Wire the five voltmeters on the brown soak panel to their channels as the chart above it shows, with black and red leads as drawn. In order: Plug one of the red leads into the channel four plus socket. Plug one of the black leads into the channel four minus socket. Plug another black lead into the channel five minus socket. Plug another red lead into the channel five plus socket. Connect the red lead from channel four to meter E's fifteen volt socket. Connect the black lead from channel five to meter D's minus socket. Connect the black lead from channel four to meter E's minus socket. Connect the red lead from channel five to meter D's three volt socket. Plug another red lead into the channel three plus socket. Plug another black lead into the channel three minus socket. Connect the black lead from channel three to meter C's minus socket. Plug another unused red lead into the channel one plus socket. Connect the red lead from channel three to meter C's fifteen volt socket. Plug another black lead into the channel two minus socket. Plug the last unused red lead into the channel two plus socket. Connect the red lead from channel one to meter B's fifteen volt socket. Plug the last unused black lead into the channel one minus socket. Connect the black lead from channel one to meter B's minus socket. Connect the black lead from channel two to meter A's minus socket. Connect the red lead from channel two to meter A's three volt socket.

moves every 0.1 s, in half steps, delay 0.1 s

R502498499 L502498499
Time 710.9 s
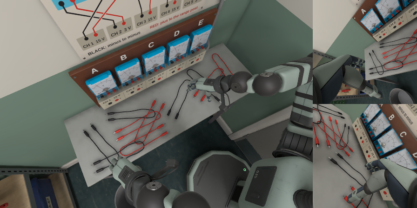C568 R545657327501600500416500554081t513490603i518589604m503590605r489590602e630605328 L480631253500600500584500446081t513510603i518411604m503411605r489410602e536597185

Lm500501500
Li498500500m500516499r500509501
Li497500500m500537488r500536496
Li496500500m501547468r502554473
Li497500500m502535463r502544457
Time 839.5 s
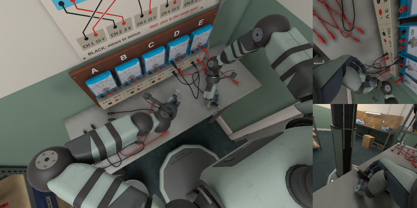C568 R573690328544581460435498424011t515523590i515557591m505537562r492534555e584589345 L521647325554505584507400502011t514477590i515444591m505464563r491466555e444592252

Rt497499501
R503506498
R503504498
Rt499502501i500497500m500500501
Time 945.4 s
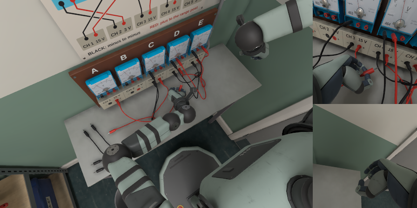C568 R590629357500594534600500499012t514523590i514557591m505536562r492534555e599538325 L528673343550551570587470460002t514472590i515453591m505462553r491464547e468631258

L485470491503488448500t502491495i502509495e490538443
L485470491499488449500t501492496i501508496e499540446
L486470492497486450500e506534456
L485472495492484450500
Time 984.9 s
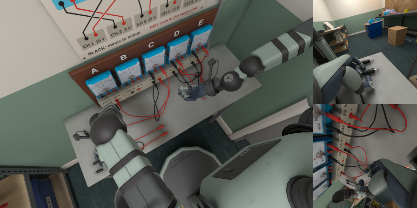C568 R521647324400505497505600505012t514523590i514557591m505536562r492534555e620578344 L434689261455582465439500579012t514477591i515444592m506463563r491466555e469601274

Li500505500
L497506495i500506500
Li501506500
Lt501499500i501506500
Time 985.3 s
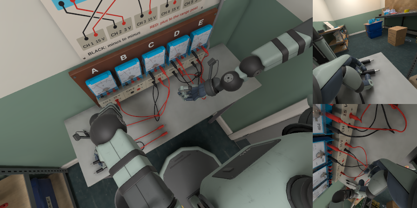C568 R521647324400505497505600505012t514523590i514557591m505536562r492534555e620578344 L434689261454582464439500579004t514473591i515450592m506463563r491466555e469601274

Lt500502500i500502499
Lt501497498i501505497m500500499r500500499
Lt501494497i501507496m500500497r500500498
Lt501492497i501508496r500500498
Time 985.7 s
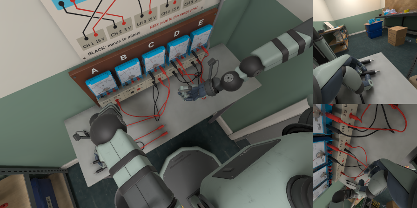C568 R521647324400505497505600505012t514523590i514557591m505536562r492534555e620578344 L434689261454581464439500579004t514474591i515452592m506463562r491466555e469601274

Lt501493497m500500497r500500498
Lm500500497r500500498
Lr500500498
Lm500500497r500500498
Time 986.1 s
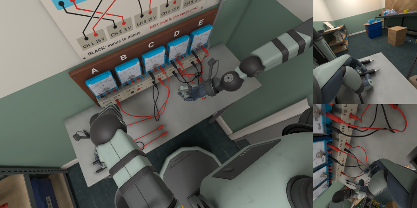C568 R521647324400505497505600505012t514523590i514557591m505536562r492534555e620578344 L434689260454581464439500579003t515473591i515453591m506463558r491465552e469601274

hold
Lm500500498r500500498
Lm500500498
hold
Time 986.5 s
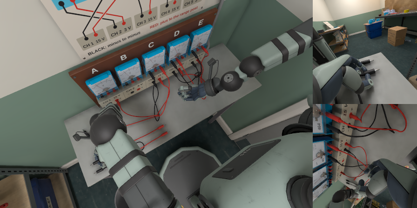C568 R521647324400505497505600505012t514523590i514557591m505536562r492534555e620578344 L434689260454581464439500579003t515473591i515453591m506463555r491465551e469601274

Lm500500498r500499498
hold
hold
Lt500493497m500499499r500499498
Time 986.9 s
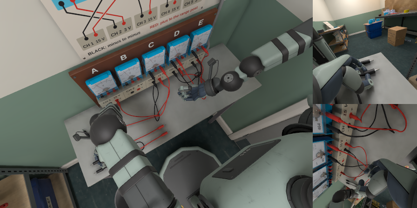C568 R521647324400505497505600505012t514523590i514557591m505536562r492534555e620578344 L434689260454581464439500579003t515473590i515453591m506463553r491464550e469601274

L498498504t501489495i502510495m500499500r501500498
L498484520t501484492i503515491m500500501
L502464541501502502500t502482490i504516489
L513440562506506501500t501485492i503514491m500500499r500500499
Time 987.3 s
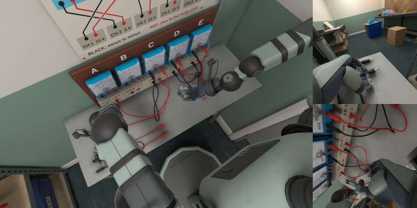C568 R520647324400505497505600505012t514523590i514557591m505536562r492534555e620578344 L434687263454581465439500580002t515473591i516454592m506462553r492464548e470601274

L526428576513514499500t501490495i502510494
L538430575521524496500t500491496i502509495
L544440567529534494500t500490495
L547450560533538493500
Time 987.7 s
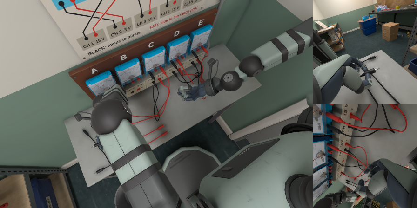C568 R521647324400505497505600505012t514523590i514557591m505536562r492534555e620578344 L440674280451585480450492586002t515473591i517454592m506462552r491464547e474588278

L547460553535540492500t501488494i501511493
L546472547535540492500t501486493i500513492
L546478542537540491500t502485491i502514490
L544482536535540492500t502483490i504516489
